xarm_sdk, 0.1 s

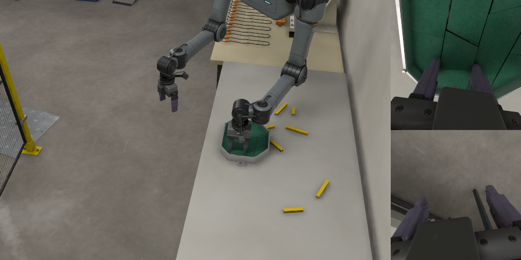R 491 -101 59, 0 0 -100, 0 -100 0, 94. L 394 296 29, -1 0 -100, -70 71 1, 51. Base. Camera 1311 1282 1301, -43 -61 -66, -82 57 1
right.set_servo_cartesian([490.7, -100.7, 59.2, -180.0, 0.0, 0.0])
right.set_gripper_position(850)
left.set_servo_cartesian([394.0, 295.9, 29.3, 179.7, -0.2, -135.4])
left.set_gripper_position(458)
base.move(0.0, 0.0, 0.0)

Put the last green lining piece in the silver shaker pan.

right.set_servo_cartesian([490.8, -100.8, 59.3, -180.0, 0.0, 0.0])
left.set_servo_cartesian([394.1, 295.7, 29.2, 179.7, -0.2, -135.4])
left.set_gripper_position(594)
base.move(-0.2, -0.2, 0.0)
